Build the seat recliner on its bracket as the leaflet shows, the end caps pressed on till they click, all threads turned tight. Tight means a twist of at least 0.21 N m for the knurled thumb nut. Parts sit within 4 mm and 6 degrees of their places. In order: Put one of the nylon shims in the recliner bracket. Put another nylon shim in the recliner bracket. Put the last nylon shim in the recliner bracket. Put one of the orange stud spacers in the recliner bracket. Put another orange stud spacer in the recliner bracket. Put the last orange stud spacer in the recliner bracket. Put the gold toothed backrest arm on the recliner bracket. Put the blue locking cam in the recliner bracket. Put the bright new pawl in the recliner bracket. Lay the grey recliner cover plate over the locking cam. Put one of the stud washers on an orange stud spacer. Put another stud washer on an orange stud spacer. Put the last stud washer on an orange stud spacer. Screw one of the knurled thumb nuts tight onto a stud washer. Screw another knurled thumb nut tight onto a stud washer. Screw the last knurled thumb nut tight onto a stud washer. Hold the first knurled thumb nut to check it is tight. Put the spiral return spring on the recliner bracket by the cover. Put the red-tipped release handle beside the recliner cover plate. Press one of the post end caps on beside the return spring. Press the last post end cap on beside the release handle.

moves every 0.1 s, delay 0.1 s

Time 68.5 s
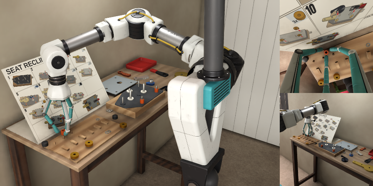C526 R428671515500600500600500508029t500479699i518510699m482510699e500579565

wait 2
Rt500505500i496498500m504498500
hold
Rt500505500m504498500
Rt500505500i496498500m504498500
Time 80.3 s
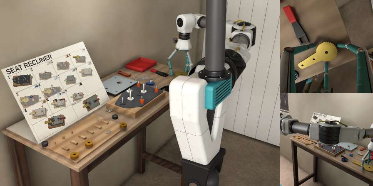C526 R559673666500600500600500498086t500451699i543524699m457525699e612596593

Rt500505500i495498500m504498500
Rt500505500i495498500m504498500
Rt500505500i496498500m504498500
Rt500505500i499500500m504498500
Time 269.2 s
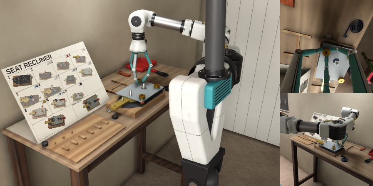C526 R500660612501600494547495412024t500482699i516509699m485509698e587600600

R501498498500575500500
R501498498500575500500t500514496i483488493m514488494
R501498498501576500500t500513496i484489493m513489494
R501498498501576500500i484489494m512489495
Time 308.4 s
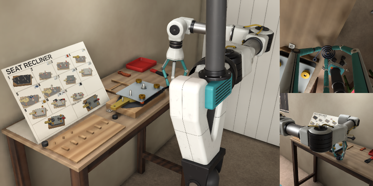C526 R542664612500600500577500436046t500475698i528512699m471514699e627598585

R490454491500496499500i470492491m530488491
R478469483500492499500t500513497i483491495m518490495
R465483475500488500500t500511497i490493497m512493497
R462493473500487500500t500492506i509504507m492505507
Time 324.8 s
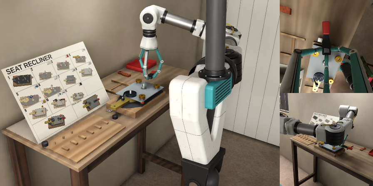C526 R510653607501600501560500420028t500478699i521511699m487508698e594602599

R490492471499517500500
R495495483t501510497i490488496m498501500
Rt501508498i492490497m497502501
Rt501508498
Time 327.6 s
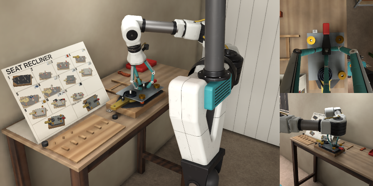C526 R505660595518596521543512410030t500476699i522512699m488507696e578597601

Rt500498500i501501500m497502500
Rt500498500i502501500m496502501
Rt500498500m496503502
R500500499i501500500m495503502
Ri499500500
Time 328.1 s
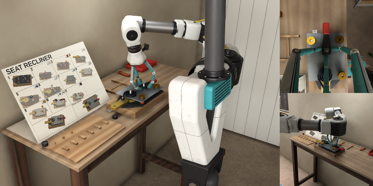C526 R505661596518596521543512410033t500473699i523513699m487507695e578597601

Rm494504503
hold
Rm493504503
hold
Rm492505504
Rm491505504
R501498499
R501494499499499501500m490505504
R502491501495499504500
R504490502490500508500m491505503
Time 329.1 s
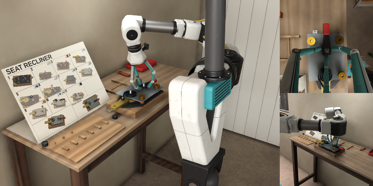C526 R505660596517596520543511410036t500473699i523513699m483509697e579597601

R506490505486500512500m495503501
R508490506484500514500m500500499
R506490506486500512500i501500500m501500499
R504493503491500508500m501500500
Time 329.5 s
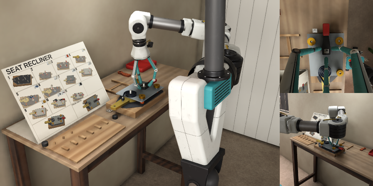C526 R506657596505600506542503409041t500473699i523513699m477513698e591598600

Ri501501500m499501501
hold
Rt500499501
hold
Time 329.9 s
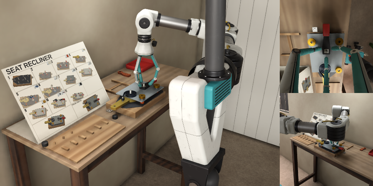C526 R506656597500600501542501409042t500473699i524514699m476513699e593598599

hold
R498489495t500505499i496498500m503498500
R493481490i495497499m505497499
R482479478500501500500t500502499i499499500m501500500
R471485465500502500500t500501500i499499500m501500500
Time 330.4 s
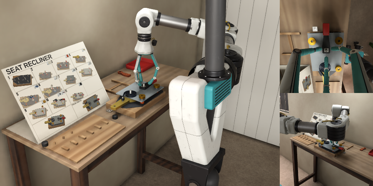C526 R505653595500600501542501409034t500476699i520512699m480511699e591597600

R461494453t500505499i493496499m506497499e456496505
R455500446500503500500t500500501i499499500m501499500e447495503
R453503443500503500500t500505499i493496498m507496498
R452505442500503500500t500498501i504502501m497502501
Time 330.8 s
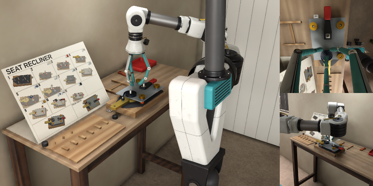C526 R492651582500600501540501408029t500478699i517510698m482510698e574596601

R452507442500503500500i503502501
R452508442
R452509441500503501500
R453509441499503501500e438501484
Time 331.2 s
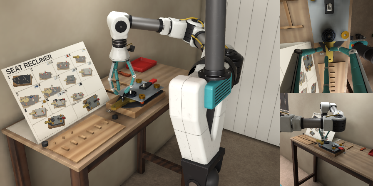C526 R477654564501600501537501407033t500477699i520511699m480512699e553596599

R453509442499503501500
R452509442500503501500
R452509442
R452510442500503500500
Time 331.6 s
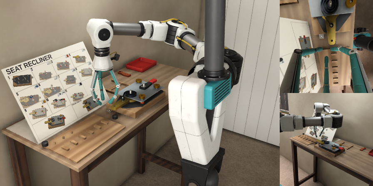C526 R461657546500600500534500406033t500477699i520512699m480512699e532596592

R452510442
R452510442500503501500
R453509442500503501500
R453509442500503501500
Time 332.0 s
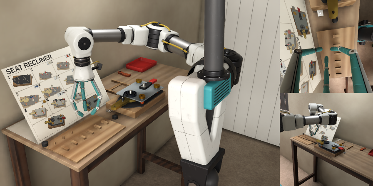C526 R445660529501600500531500405033t500477699i520512699m480512699e512597580

R453510442500503501500
R452510442
R453510443500502501500
R456508446500503501500
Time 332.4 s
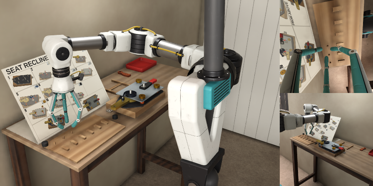C526 R429664511501600500528500404033t500477699i520512699m480512699e496598563

R464507455
R473505466
R483503479
R492501489
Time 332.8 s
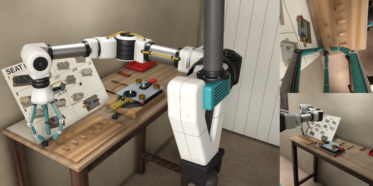C526 R417666498501600500526500403033t500477699i520512699m480512699e487599550

hold
hold
hold
hold
hold
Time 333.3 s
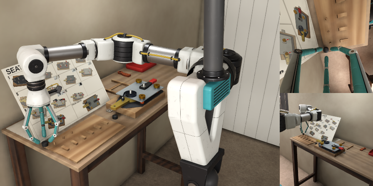C526 R416667496500600500526500403033t500477699i520512699m480512699e487599549

hold
hold
R501500499
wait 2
R501505500500501500500
R501510501
R501512501
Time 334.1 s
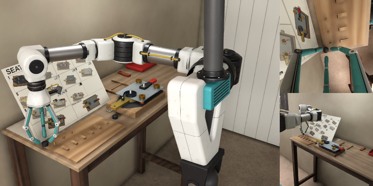C526 R416668496500600500525500403033t500477699i520512699m480512699e487600550

R500511500
R500507499
hold
hold
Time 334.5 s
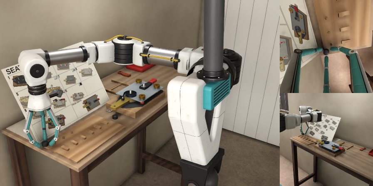C526 R416671497500600500525500403033t500477699i520512699m480512699e487601550

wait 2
Rt500505500i496498500m504498500
hold
Rt500505500i496498500m504498500
Rt500505500i496498500m503498500
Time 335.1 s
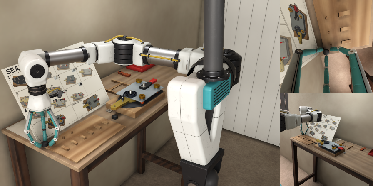C526 R416671497500600500525500403025t500482699i517510699m483510699e487601550

Rt500505500i496498500m503498500
Rt500505500i496498500m504497500
Rt500503499i497497499m504497499
Rt500510496i488492495m512492495
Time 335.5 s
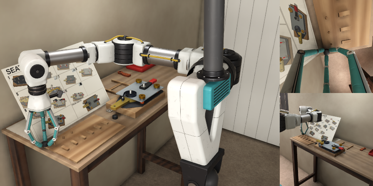C526 R416671497500600500525500403020t500485700i514509700m485509700e487601550

Rt500516493i480488491m520488491
Rt500518493i478487490m522487490
R501496499
R501489500t500516494i478487490
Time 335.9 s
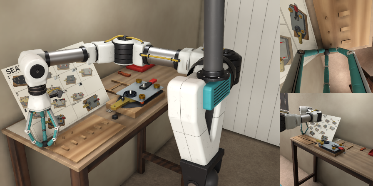C526 R416671497500600500525500403017t500487698i513508699m487509699e487601550

R506482505i478488491
R515477515t500515495
R526478527
R536482538
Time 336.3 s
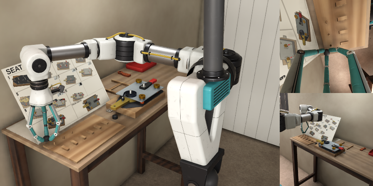C526 R420665501500600500525500403017t500487698i513508699m487509699e490598555

R543486546
R546489549500500500500
R547490551
R547491551
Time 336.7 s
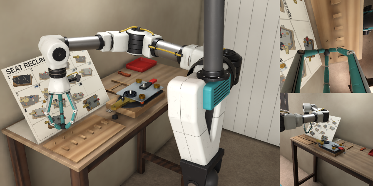C526 R434661516499600500525500403017t500487698i513508699m487509699e503597572

R547491550i478489491m521486491
R547491550
R547491550
R547490550
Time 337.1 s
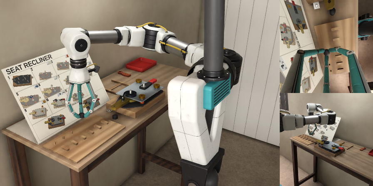C526 R449659532499600500525500403017t500487698i513508699m486508699e520597586

R547491550
R547491550501500499500e561496530
R547491550
R547490550
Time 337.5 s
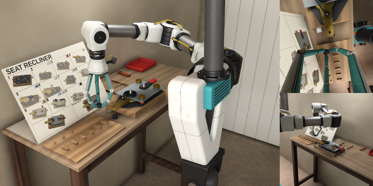C526 R464656549499600500525501403017t500487698i513508699m486508699e539596595

R547490550
R547490551
R546490550
R545491548
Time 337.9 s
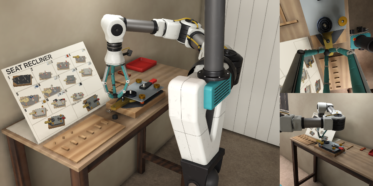C526 R479653565499600500525501403017t500487698i513508699m486508699e559596600

R540492542t500514495m522487490
R532493533501500500500
R522495522
hold
